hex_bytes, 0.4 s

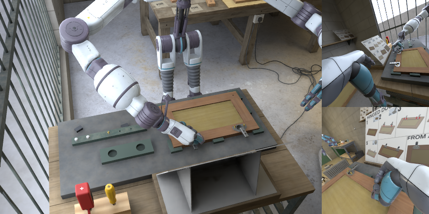R 156 1010 800, 58 68 45, 58 4 -81, 0, tips 24 45 134, 28 68 135, 9 54 85. L 627 887 892, -42 91 -7, 59 33 74, 119, tips 21 14 152, 30 -130 154, 6 -130 154. Base. Camera 1078, 0 72 69, 100 0 0

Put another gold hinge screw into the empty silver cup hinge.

7EC7F88017E483F7D0FFF7FF80A7F18008008007FF8007F3800800800800800800000800800800800800800800800800800800800
